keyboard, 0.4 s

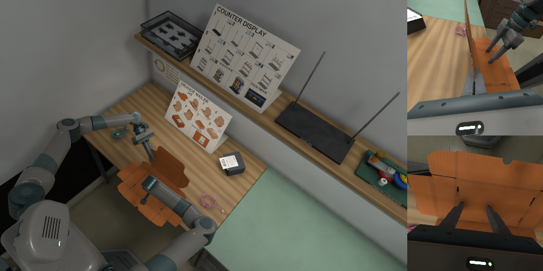R -88 1471 580, 13 98 15, -77 0 63, 70. L -138 1380 770, 47 61 -64, -60 -32 -74, 2. Base. Camera 2308, 9 82 57, 99 -11 0

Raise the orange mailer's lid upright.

L> a7 r3 s8 k1 j1
